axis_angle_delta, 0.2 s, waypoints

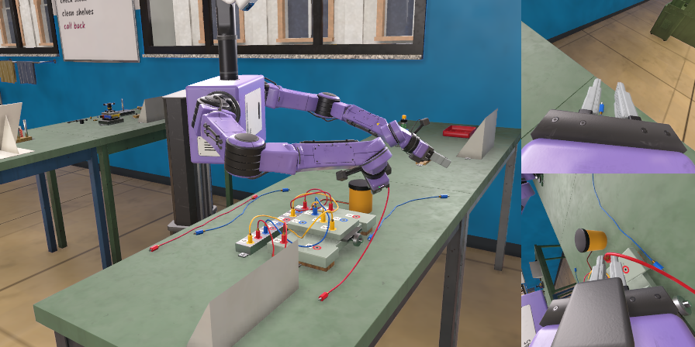R 528 -159 147, 2 75 -66, 47 -59 -66, 12. L 757 195 135, 85 18 -50, 21 -98 0, 27. Base. Camera 551 -1553 605, -24 93 -29, 97 24 -3

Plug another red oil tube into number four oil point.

right position: -1.4 0.0 0.9; rotation: -0.13 -0.71 0.69 11.5; gripper: 0.0
left position: 0.0 0.0 0.0
base: 0.0 0.0 0.0
